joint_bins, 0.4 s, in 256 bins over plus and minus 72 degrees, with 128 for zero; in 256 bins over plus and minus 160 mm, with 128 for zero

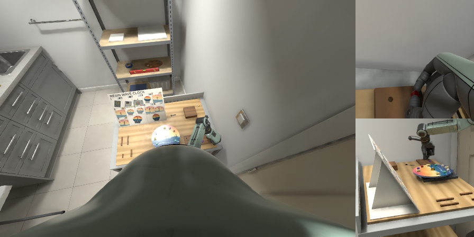R joints 23 14 68 -37 -87 100, 467 -303 20, 0 0 -100, -49 -87 0, 1, tips 22 41 128, 24 70 130, 8 52 81, -13 49 72. Torso joints 822. Base. Camera 99 -3 968, 53 -2 -85, -4 -100 0

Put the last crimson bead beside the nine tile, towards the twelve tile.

128 127 132 128 126 126 0 128 128 128 128 128 128 128 129 126 128 129 126 128 128 128 128
